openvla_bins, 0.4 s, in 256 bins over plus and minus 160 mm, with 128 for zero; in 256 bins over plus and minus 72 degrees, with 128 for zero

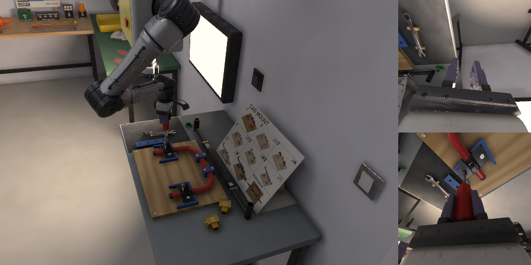R -154 -61 1441, -6 81 58, -21 56 -80, 29. L -264 -268 1692, -6 81 58, -9 -58 81, 28. Base. Camera 993, 6 -81 -58

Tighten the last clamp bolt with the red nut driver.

128 128 129 125 157 150 0 128 128 128 128 128 128 75 128 128 128
